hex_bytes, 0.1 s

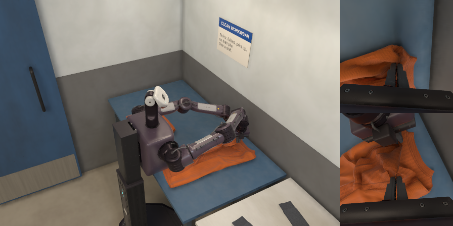R 445 1330 1516, 1 98 22, 100 -2 3, 3. L 457 1416 1630, 32 94 -12, 94 -30 14, 3. Base. Camera 2237, -1 58 81, 100 1 0

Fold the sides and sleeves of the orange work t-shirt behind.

7E07F8821800800800FFF7FF8047F4800800800F2C800800800
